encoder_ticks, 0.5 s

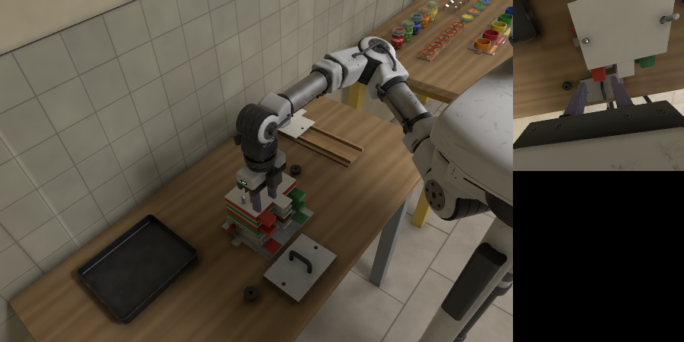R joints 23 105 -79 122 -71 91 -91, 539 253 179, -1 0 -100, 20 -98 0, 44. Torso joints 665. Base. Camera 53 582 856, 60 -39 -70, -60 -80 -7
2315,3241,1148,3436,1237,3086,1010,44,665,0,0,2048

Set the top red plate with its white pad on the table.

2315,3230,1126,3450,1214,3070,1018,44,665,0,0,2048
